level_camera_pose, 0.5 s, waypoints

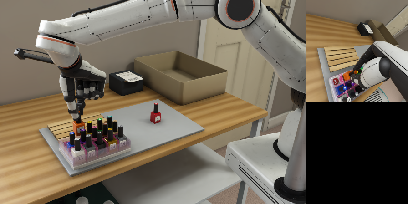R -208 447 862, -1 100 0, 22 0 98, 3, tips 21 48 177, 23 81 178, 9 64 89, -14 60 80, -31 60 72. Camera 593, 2 43 90, 100 -4 0
R448612465499600500522500598003t500500500i500500500m500500500r500500500l500500500

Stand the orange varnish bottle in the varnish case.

R448617466499600498521502598000t501511497i502490497r499500501l501500500
